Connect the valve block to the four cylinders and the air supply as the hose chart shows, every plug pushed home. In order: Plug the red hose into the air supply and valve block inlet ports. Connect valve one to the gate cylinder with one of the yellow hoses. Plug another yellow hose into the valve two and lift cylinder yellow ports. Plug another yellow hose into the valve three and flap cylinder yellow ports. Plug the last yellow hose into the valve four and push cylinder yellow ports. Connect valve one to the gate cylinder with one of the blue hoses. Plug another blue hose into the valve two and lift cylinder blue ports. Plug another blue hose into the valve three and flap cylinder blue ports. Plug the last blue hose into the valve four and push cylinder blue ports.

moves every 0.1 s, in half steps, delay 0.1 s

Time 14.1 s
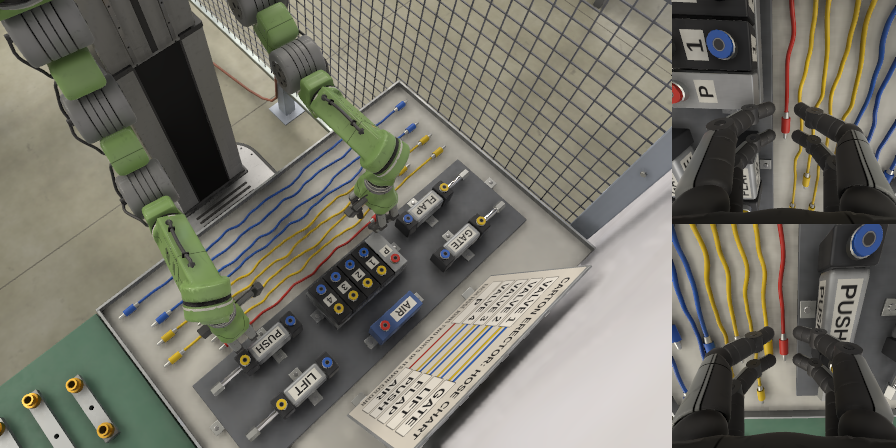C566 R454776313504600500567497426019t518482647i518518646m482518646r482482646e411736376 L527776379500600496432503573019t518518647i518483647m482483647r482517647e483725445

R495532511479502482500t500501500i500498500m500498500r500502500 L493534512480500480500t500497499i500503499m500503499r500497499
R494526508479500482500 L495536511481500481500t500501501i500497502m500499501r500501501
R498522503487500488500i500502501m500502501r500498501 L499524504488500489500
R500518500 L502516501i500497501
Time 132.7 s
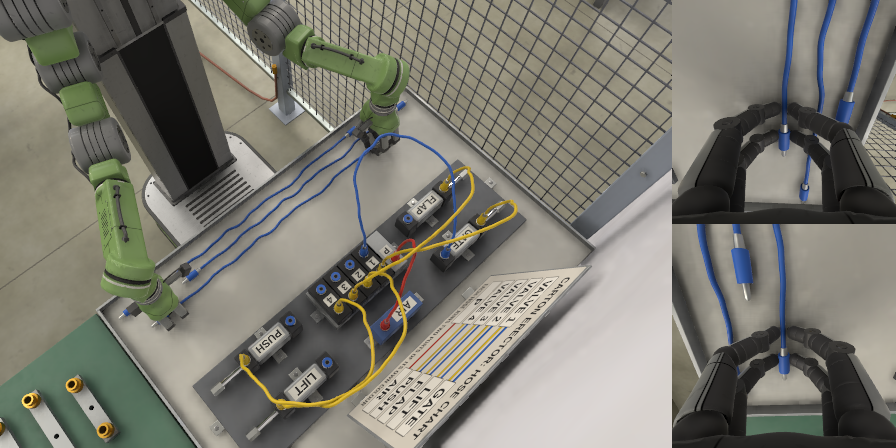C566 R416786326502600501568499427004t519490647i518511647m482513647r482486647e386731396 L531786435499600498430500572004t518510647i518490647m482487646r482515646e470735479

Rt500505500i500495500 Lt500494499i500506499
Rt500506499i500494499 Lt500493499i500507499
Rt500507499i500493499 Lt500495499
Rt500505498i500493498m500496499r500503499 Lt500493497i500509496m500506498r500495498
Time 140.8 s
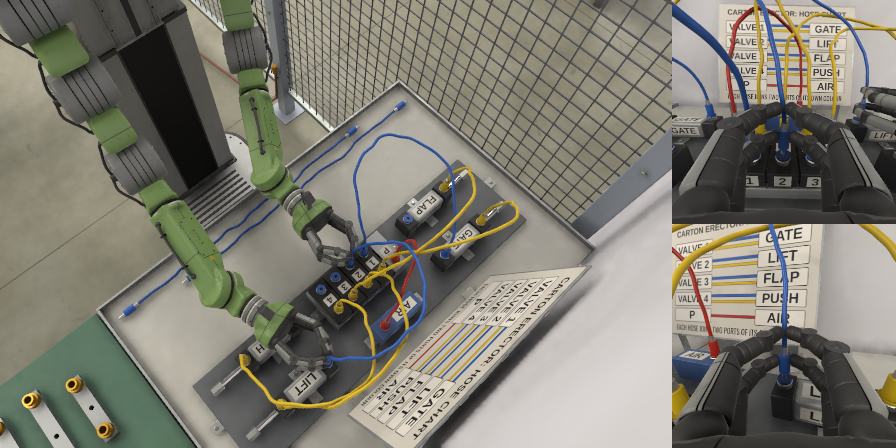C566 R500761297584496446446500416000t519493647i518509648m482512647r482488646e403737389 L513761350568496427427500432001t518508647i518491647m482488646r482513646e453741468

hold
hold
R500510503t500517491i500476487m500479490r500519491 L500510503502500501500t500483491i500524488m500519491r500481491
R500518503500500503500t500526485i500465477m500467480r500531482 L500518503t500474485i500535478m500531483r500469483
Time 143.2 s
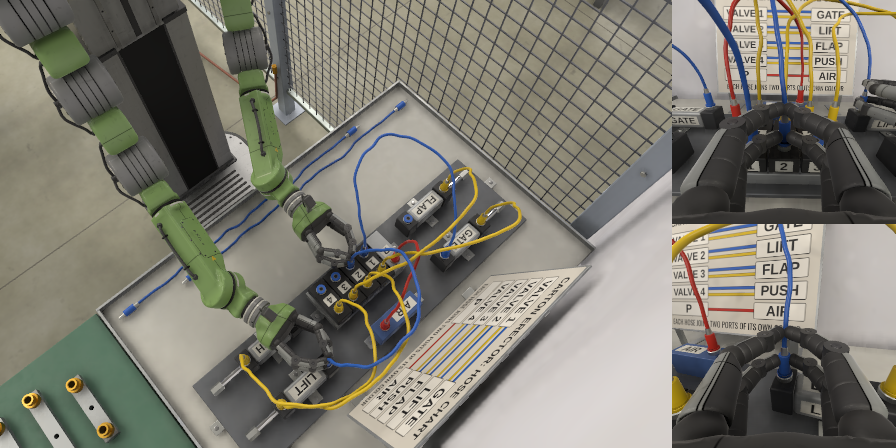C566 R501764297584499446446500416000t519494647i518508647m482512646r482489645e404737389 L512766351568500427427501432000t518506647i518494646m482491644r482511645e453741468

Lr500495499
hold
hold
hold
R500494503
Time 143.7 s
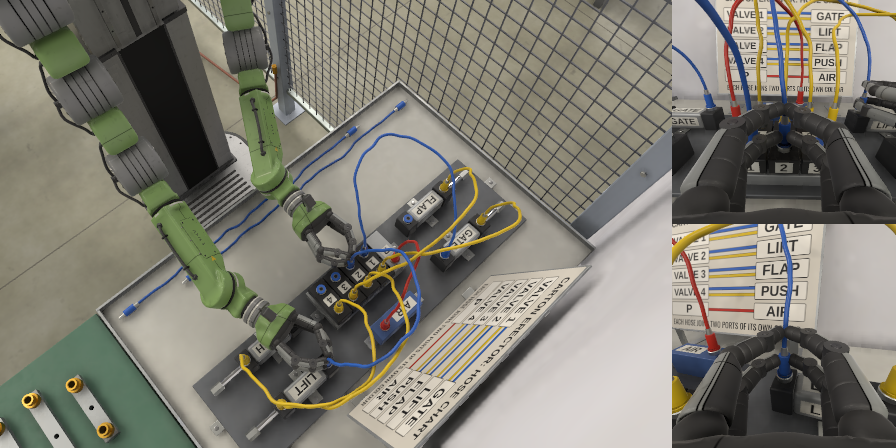C566 R501764297584499446446500416000t519494647i518508647m482512646r482489645e404737389 L512766351568500427427501432000t518506647i518494646m482491644r482511645e452741469

R499496504t500522486i500467478m500468481r500530482 L502488497t500497498i500504497m500501500r500498499
R496496505t500505495i500488492m500487493r500512494 L501490498t500505500i500496500m500496502r500503501
R488496509t500490499i500507498m500503499r500496500 L498490503497502498500t500511500i500489500m500492502r500507502
R465490524500498500500t500488500i500511500m500506500r500493501 L486484519495512496500t500511500i500489501m500491503r500507502
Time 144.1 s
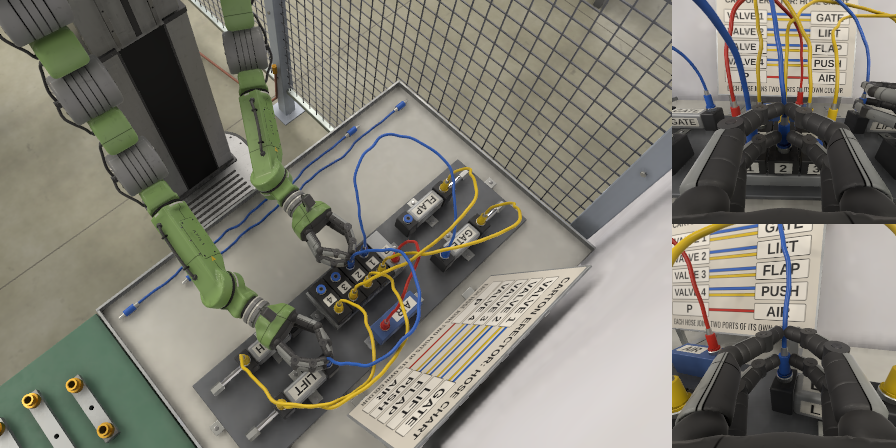C566 R500764297584498446446500416002t518491646i518509646m482513646r482487646e403738389 L512765351568499426426501432004t518510647i518490646m482488645r482513646e452741469

R439484542500496500500t500488501i500512501m500507501r500493501 L473480537494524495500m500492502r500505501
R429486552498494503500t500495500i500507501m500505501r500495501 L469480542497530488500m500497501
R436484547494494505500i500502500r500499500 L475482534501532481500
R453492537491494508500t500502500 L485488521505526479500
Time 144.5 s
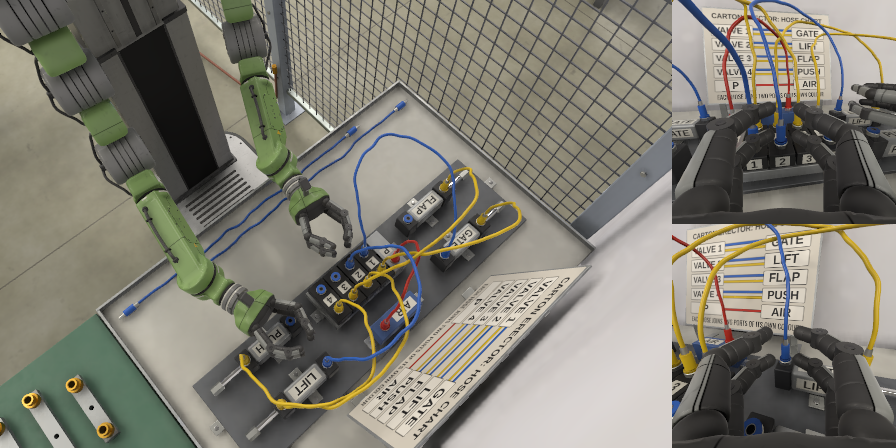C566 R487760307586499449449496414022t518481646i518519646m482519646r482481647e391746402 L506761358551493414415506448019t518518647i518483647m482481647r482518647e450746482

R468498531491494513500i500499500m500499500 L493494510508520479500
R472498532491494516500 L499494504514516478500
R466494537492492521500 L502494507524508478500
R464492538494492525500 L501492508525502479500
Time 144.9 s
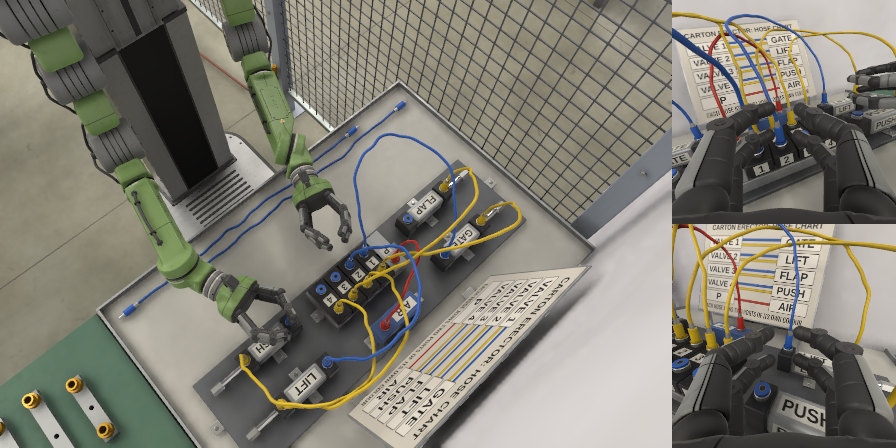C566 R480759313588507453454485412020t518482646i518518646m482518646r482482646e385747409 L506760359541496409412525460019t518518647i518482647m482482647r482518647e450750487

R470492530497494520500 L500492507521500485500
R479494522498496516500 L501492506517500490500
R485496517498496513500 L503496502518498493500
R485498517498496513500 L504496501518498493500
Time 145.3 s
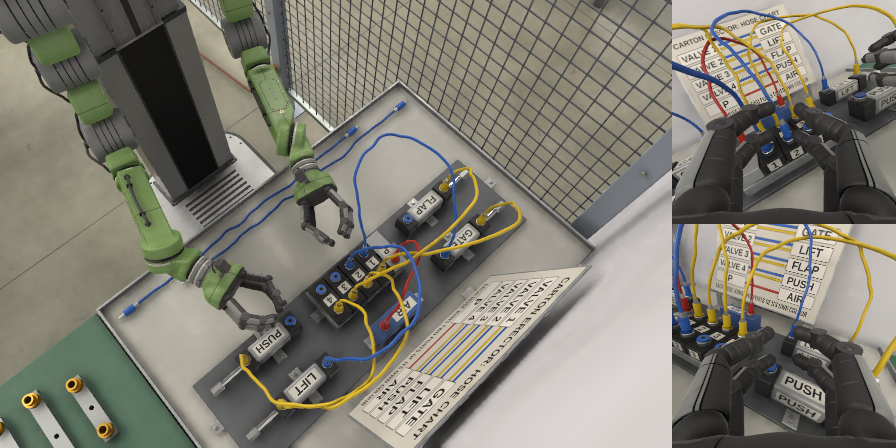C566 R475758319588518456460477411020t518482646i518518646m482518646r482482646e382747413 L506759360540506409415539465019t518518647i518482647m482482647r482518647e450749487

R480496520499494519500 L506496505522500491500
R475492524497492525500 L507492510528502489500
R475492521495492526500 L511490515532502486500
R480494517497492528500 L514492518532502486500
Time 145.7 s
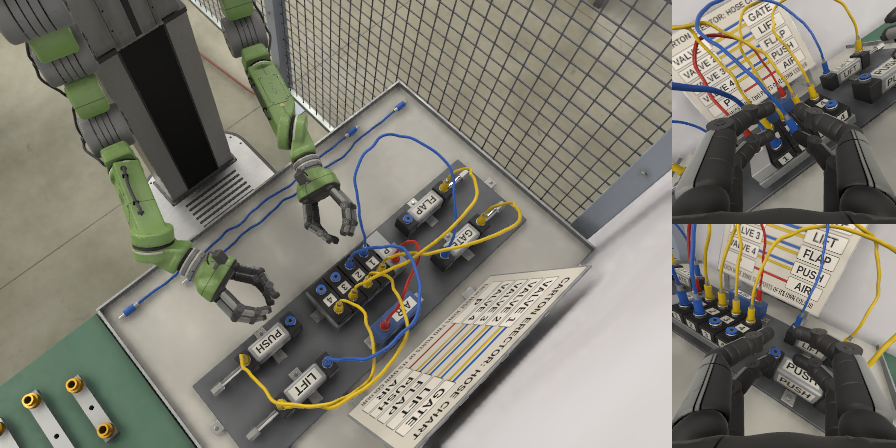C566 R470758323586531459469469410020t518482646i518518646m482518646r482482646e380746416 L508759362541520411419552474019t518518647i518482647m482482647r482518647e450748487

R486496509496492529500 L522494521534500488500
R490496503496492529500 L530496527537500487500
R491498498498492530500 L537498534537500487500
R492502497498490530500 L539500538538502488500
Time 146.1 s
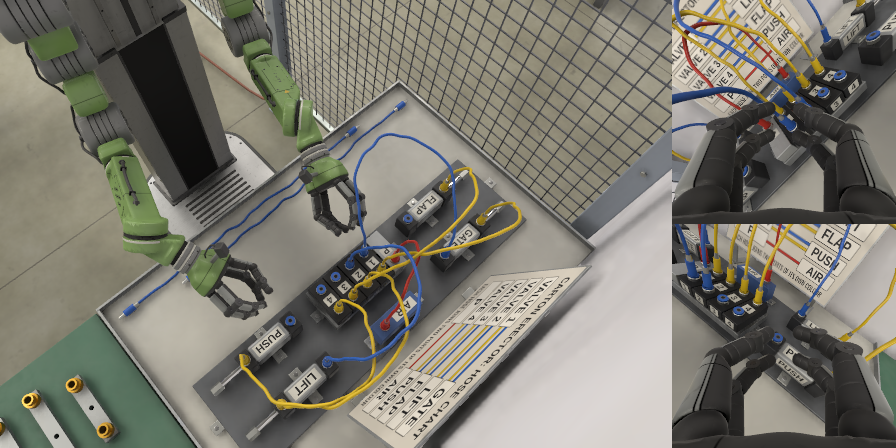C566 R467758324580548463482461410020t518482646i518518646m482518646r482482646e381743413 L514758367543539419424565490019t518518647i518482647m482482647r482518647e451746486

R492504497498490530500 L542504544537502490500
R491506496499490532500 L546506546537502490500
R491508496498488533500 L549510548538502493500
R492510494499488532500 L552510551539502494500
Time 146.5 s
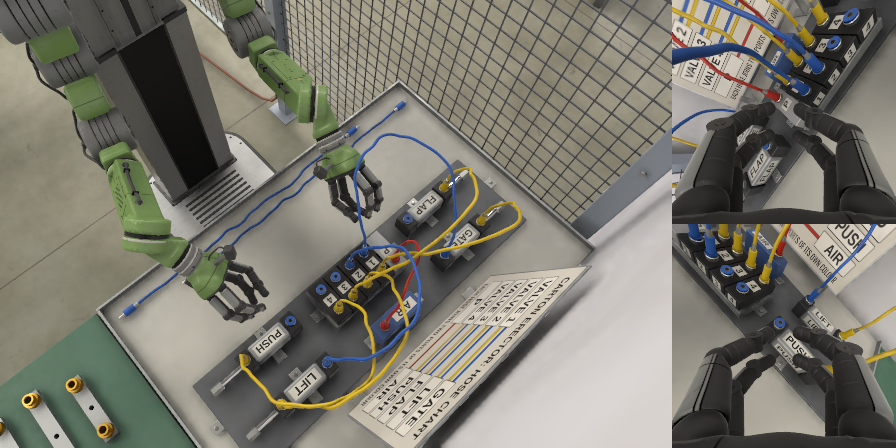C566 R465760323569565468499457410020t518482647i518518646m482518646r482482646e385740407 L524761377545556431429570511019t518518647i518482647m482482647r482518647e454743483

R492514494499486532500 L553512553540504497500
R492514497501486533500 L551514552540506500500
R493512500501486533500 L550514554539508501500
R490510503502484531500 L549512558539508501500
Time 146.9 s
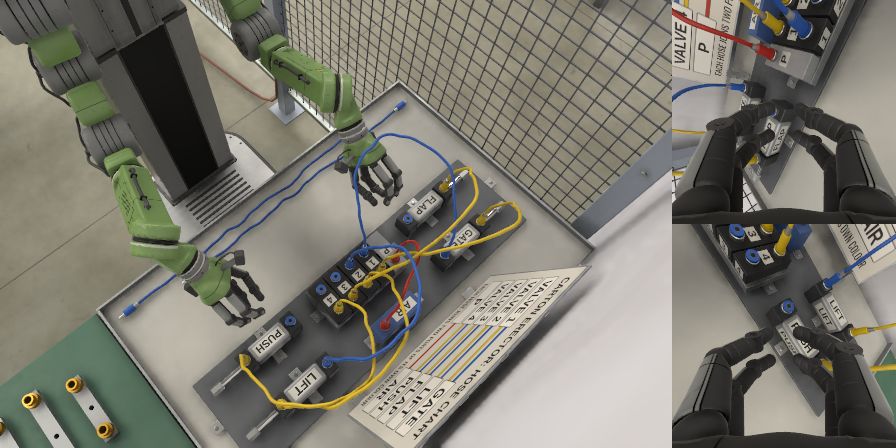C566 R463764322555580475518459410020t518482647i518518646m482518646r482482646e390736401 L535764389543573447431564534019t518518647i518482647m482482647r482518647e460740478

R480510510504482532500 L544512572539508504500
R468510524504482532500 L538510587537508507500
R458510534503484530500 L528510600533508509500
R450508541504484528500 L518508607531506512500
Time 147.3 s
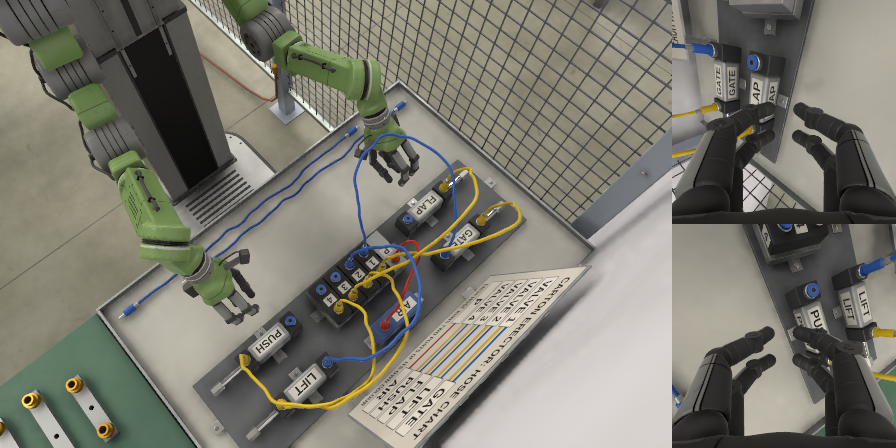C566 R457767326538591482538467413020t518482646i518518646m482518646r482482646e393733399 L544767407537587466432550554019t518518647i518482647m482482647r482518647e466736478

R447510545507484528500 L510510609528504513500
R446510550508484526500 L505510608525504516500
R445512551509482524500 L502512608524506518500
R445512551511482525500 L502510608523508519500
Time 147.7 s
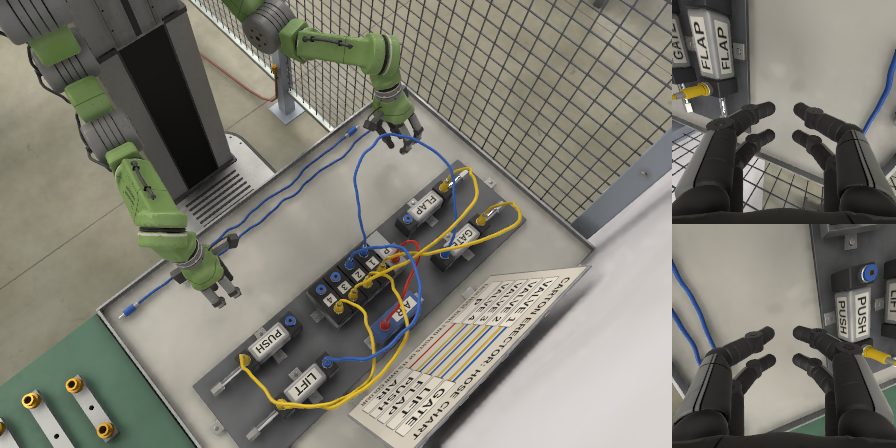C566 R445769336522597491553480418020t518482646i518518646m482518646r482482646e390732403 L545770431525595482430531564019t518518647i518482647m482482647r482518647e467734482

R448514551511480525500 L500512602522510524500
R452514549509478524500 L499514596521512528500
R454516546510482520500 L499516589517508527500
R457518545509486514500 L497518585512502524500
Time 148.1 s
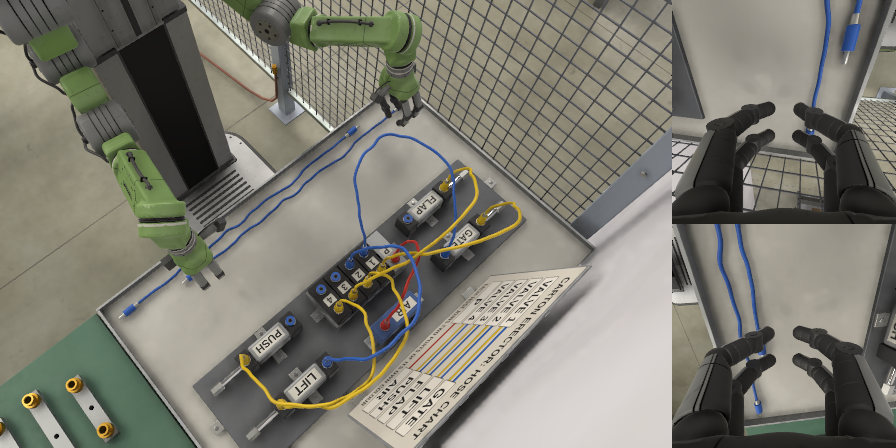C566 R434772346506600499567495426020t518482646i518518646m482518646r482482646e388731408 L545773452506600494432508573019t518518647i518482647m482482647r482518647e472730484

R468514534507492508500 L497512562507498518500
R485506517 L496504529
R495500504
Le494442501
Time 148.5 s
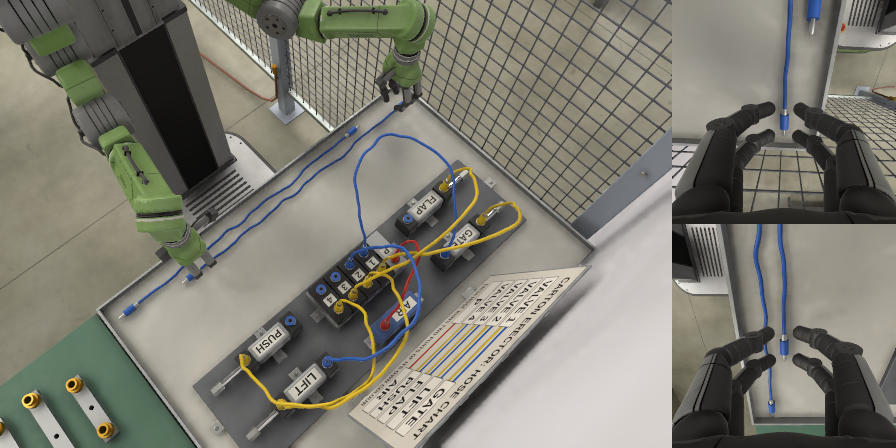C566 R430774351502600502570500428020t518482646i518518646m482518646r482482646e386731411 L544775460498600497431501572019t518518647i518482647m482482647r482518647e474729486

R498500499500500500500
hold
hold
hold
hold
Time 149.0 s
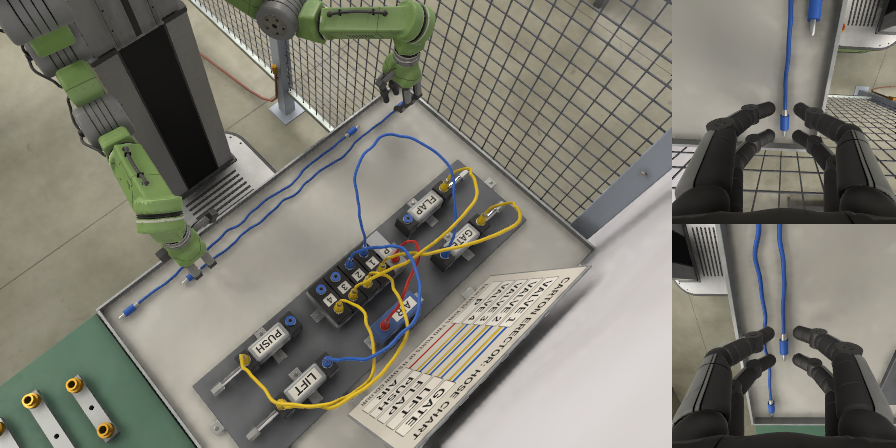C566 R430774351502600502570500428020t518482646i518518646m482518646r482482646e386731411 L544775460498600497431501572019t518518647i518482647m482482647r482518647e474729486

hold
L497498500
R499500502
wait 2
R497502500 L497502500i500501500m500502500r500499500
R497518500500502500500t500502499i500498499m500497499r500502499 L497516500502498501500t500498500i500504499m500504499r500497499
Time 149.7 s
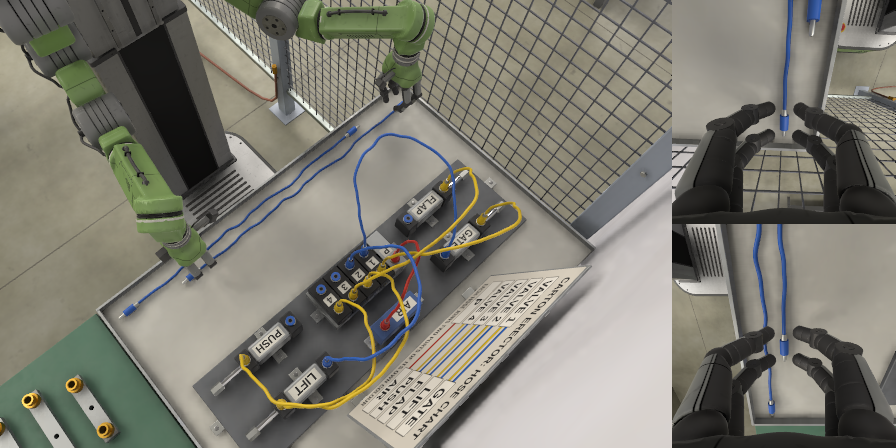C566 R430774351502600502570500428020t518482646i518518646m482518646r482482646e386731411 L544775460499600497431501572019t518518647i518482647m482482647r482518647e474729486

R497534500500504500500t500507498i500490497m500489497r500510497 L497530500502496501500t500494498i500510497m500510497r500491497
R499538502t500501500i500498500m500498500r500502500 L497534500t500498499i500503499m500504499r500497499
R499532502t500506498i500491497m500491497r500509497 L497532500t500501501i500498501m500498501r500501501
R499526502t500497501i500504502m500505502r500496502 L497524500
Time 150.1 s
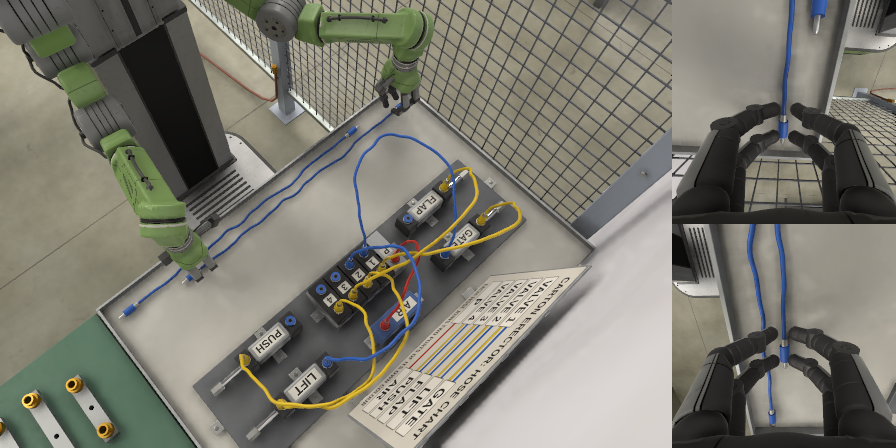C566 R430781351502600502568500427011t518486646i518513645m482512645r482487645e385734411 L544781460498600498430500571010t518514645i518488645m482488645r482513645e473732486

R497518500 L497516500t500501501
R498510499 L499512502
R502502497500498500500r500498501 L499510502i500499500
R502500497m500501500 L499510502
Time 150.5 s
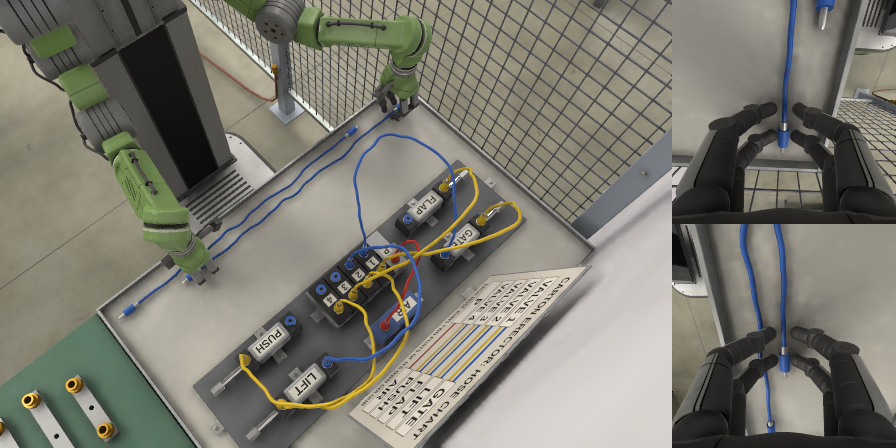C566 R430785350502600502569500427016t518484646i518516647m482516647r482484647e385735411 L544785460498600498430500571016t518516647i518484647m482484647r482516647e473733486

R501500498 L498510499
R499502502 Lm500499500
R496504505
R496506505
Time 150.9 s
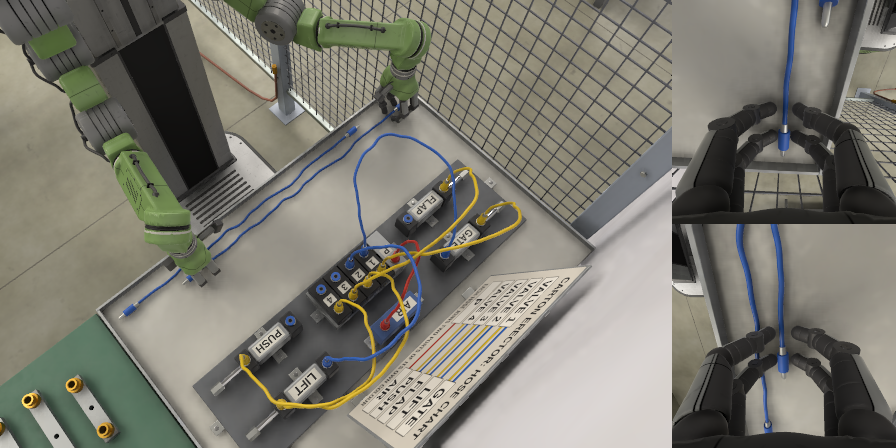C566 R430785350502600502569500428016t518484646i518516647m482516647r482484647e385736411 L544786460499600498430500571016t518516647i518484647m482485646r482516646e473733486

R499508502 Lm500498501
R499508502 Lr500501501
R499508502500500500500
Lm500497501
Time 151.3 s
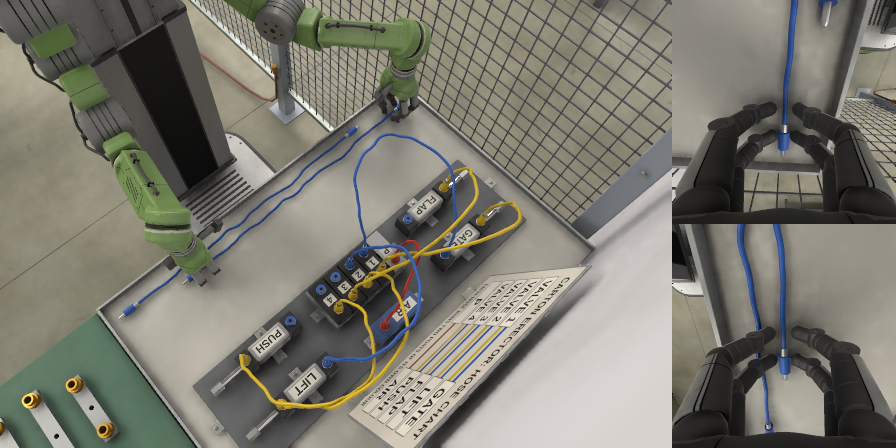C566 R430786350502600502569500428016t518484646i518516647m482516646r482484646e385736411 L544786460499600498430500571016t518516647i518484647m482485646r482516646e473733486

hold
Rt500502500i500497500m500498500r500502500 Lt500497500i500503500m500501501r500499501
Rt500504500i500495500m500496500r500504500 Lt500494500i500505500m500504501r500496501
Rt500504500i500495500 Li500505500m500504500
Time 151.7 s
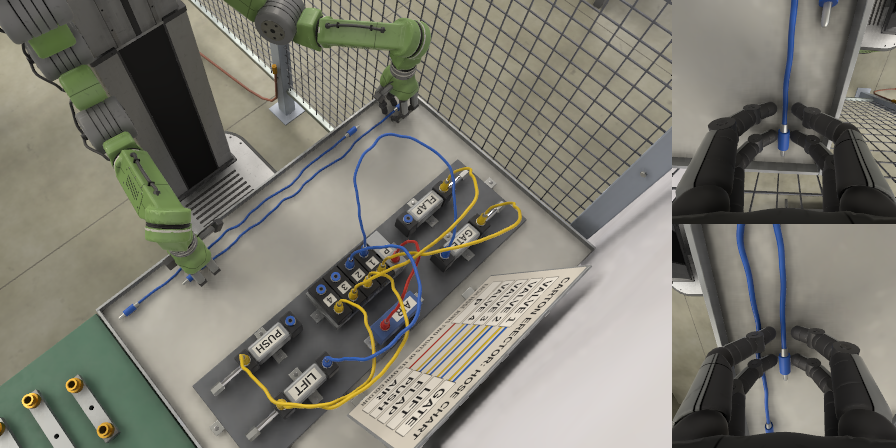C566 R430786350502600501569500428012t518486646i518514647m482515646r482485646e385736411 L544786460499600498430500571011t518513647i518486647m482485647r482515647e473733486

R499506502t500504500i500495500m500496500r500504500 Lt500494500i500505500m500506500r500495500
Rt500504500i500495500m500501500r500499500 Lt500494500i500505500m500501500r500499500
Rt500504500i500495500m500501500 Lt500494500i500505500
Rt500504500i500494500 Lt500493499i500506499
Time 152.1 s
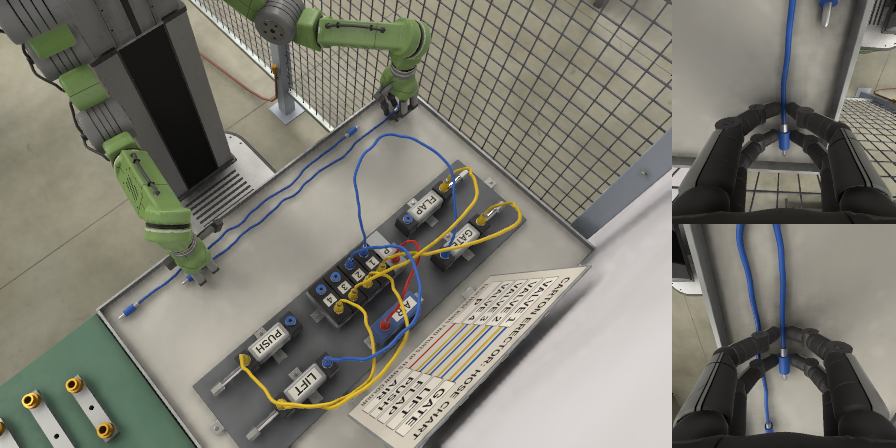C566 R430786350502600501569500428004t518490647i518509647m482514646r482485646e385736411 L544785460499600498430500571003t518508648i518489648m482487647r482514647e473733486

Rt500505500 Lt500492499i500508499
Rt500506500i500493500 Lt500496498i500504498m500503499r500498499
Rt500504498i500494497m500496499r500504499 Lt500491496i500511495m500510497r500491497
Rt500509495i500486493m500489496r500511496 Lt500486493i500518491m500517493r500484493
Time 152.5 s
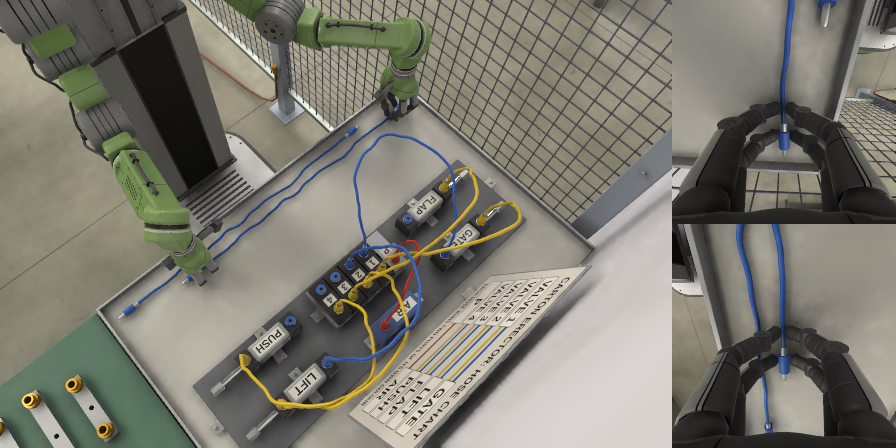C566 R430785350502600501569499428002t518491648i518509648m482514646r482485646e385736411 L544785460498600498430500571002t518508648i518489648m482487647r482514647e473733486

Rt500514493i500480490m500483494r500517494 Lt500484492i500522490m500520491r500481492
Ri500479490m500483493 Lm500519492
Rt500514494r500516494
hold
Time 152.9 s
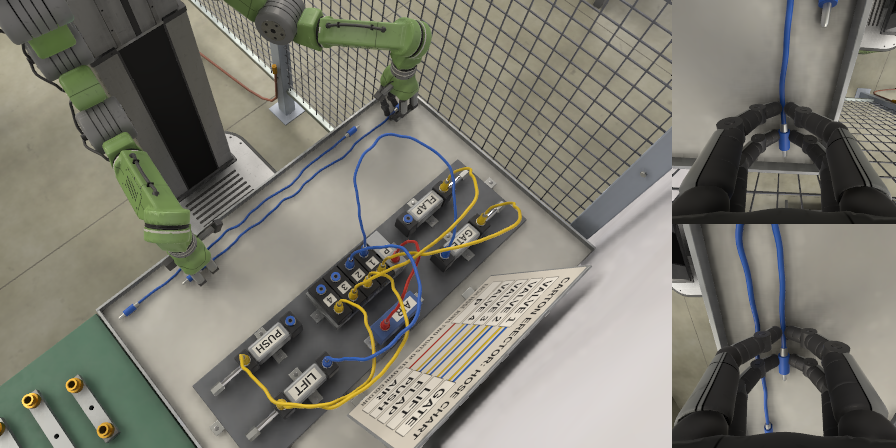C566 R430786350502600502569499428002t519491647i518509647m482512646r482487646e385736411 L544786460498600498430500571002t518507648i518490648m482488647r482513646e473733486

hold
R505472496498506499500 L503472492496496499500
R513440489495512494500 L511440485491490498500
R517430483492520487500 L517430480486482495500
R517444483491528481500 L515440479479476495500
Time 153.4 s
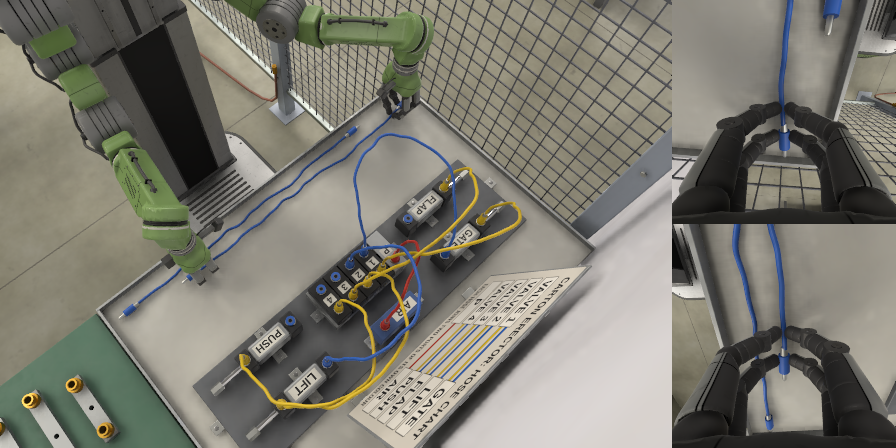C566 R432778348506600499564495424002t519491647i518508648m482512646r482487646e386733411 L546778457499600494426504568002t518507648i518490648m482488647r482513646e474729486

R519452481491530478500 L518448476475476497500
R520458480491530476500 L519452474475476497500
R522462477491528476500 L522456474472478497500
R524466478490524473500 L523460472470480498500
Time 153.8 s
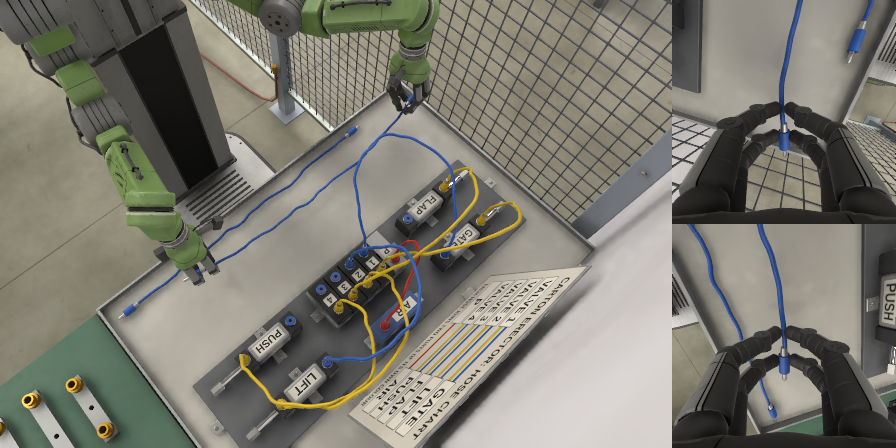C566 R437768344521597489544481412002t518491647i518508648m482512646r482487646e384732411 L550767451505597477416517551002t518507648i518490648m482488647r482513646e476726487

R525468479491522471500e492516507 L523462472470480498500e505494504
R523470479492522470500 L520464473470482498500
R523472479491522468500 L519468471468484499500
R523478482492522467500 L517470470466484500500
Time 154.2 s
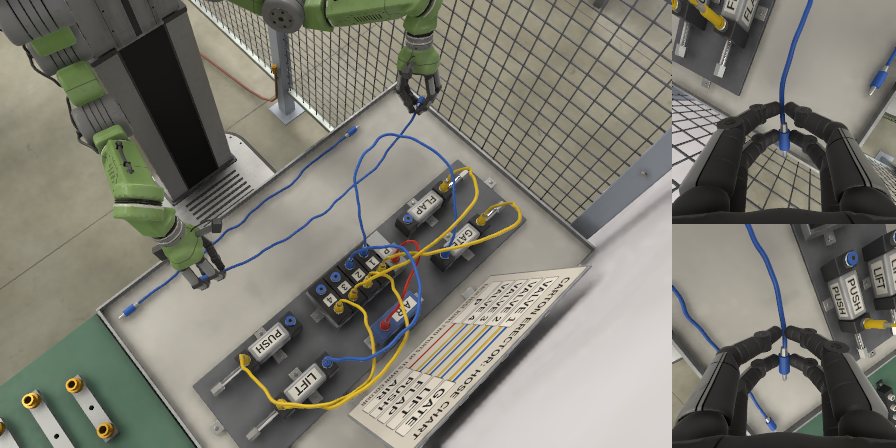C566 R444761338538590479523468408001t518491647i518508648m482512646r482488646e383735413 L556759444511589457410527534001t518507648i518490648m482488647r482513646e477725488

R523482482495520466500 L516478472464484501500
R522484484495518466500 L515480473466484502500
R521484485495518466500 L515482473468486504500
R521488485496516465500 L513484475468486504500
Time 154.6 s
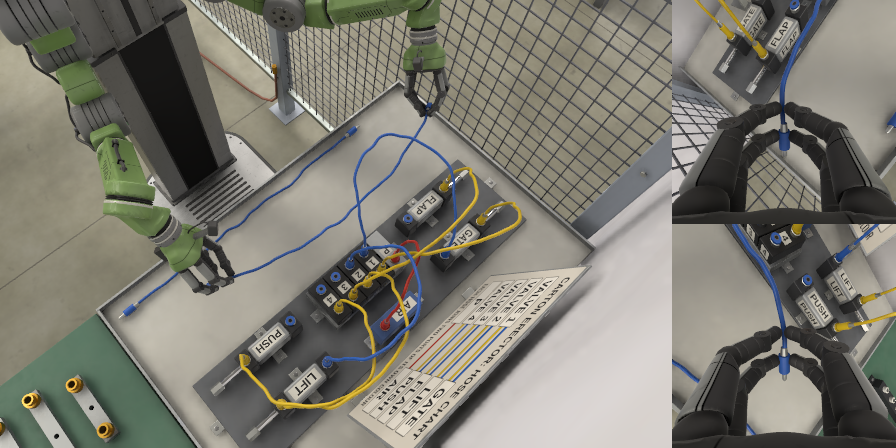C566 R449757334554578468501462408001t518491647i518508648m482512646r482488646e380738417 L560754437516576437407532515001t518507648i518490648m482488647r482513646e477727490

R522488487497516463500 L514484478466488502500
R522488487497516463500 L515484476465488504500
R523488485499514464500 L516486475465488507500
R525490483500512463500 L517486473467490508500
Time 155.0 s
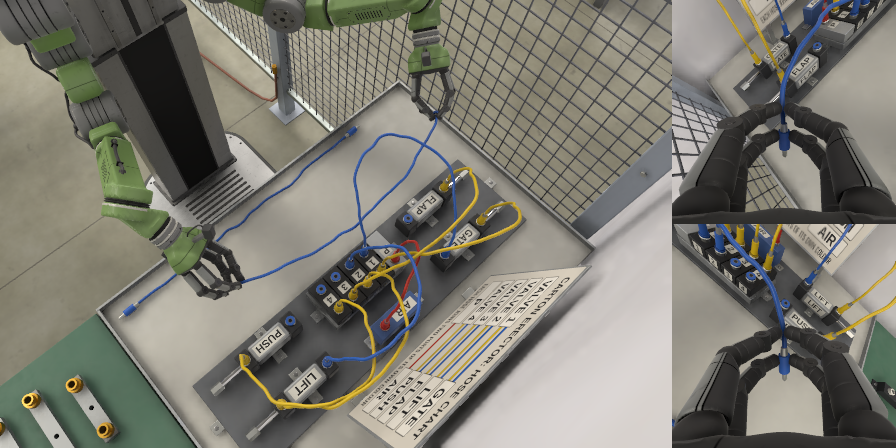C566 R455754330568561460479463409001t518491647i518508647m482512646r482488646e378741420 L563750431520559422405530499001t518507648i518490648m482488647r482513646e476729491

R525492483502512464500 L520486473468490506500
R525492483503512462500e496504505 L520490473468490509500e508518499
R526492485503512462500 L519490474470490510500
R525496486506510462500 L516492475469492512500
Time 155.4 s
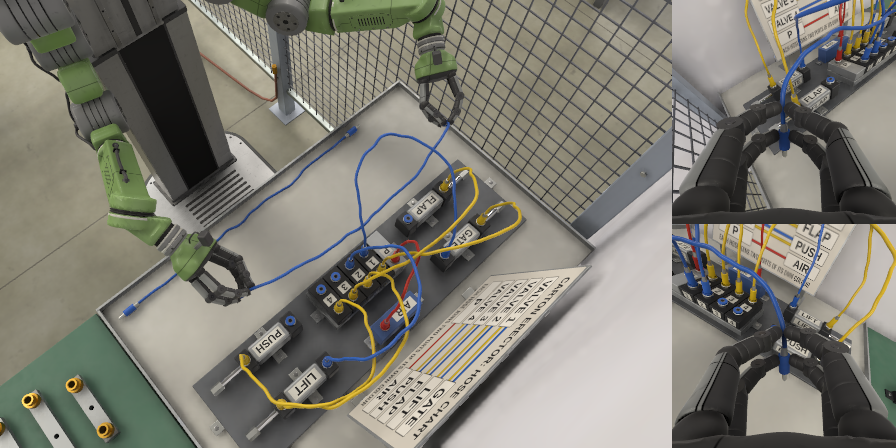C566 R461751326578542454463473411001t518491647i518508647m482512646r482488646e377743422 L568747425522541412403521486001t518507648i518490648m482488647r482513646e479732490

R525496489507508463500 L512494474471492513500
R523498492509510464500 L508498476474492515500
R525502503509510464500 L497500478477494515500
R527502515508514466500 L485500477478494513500
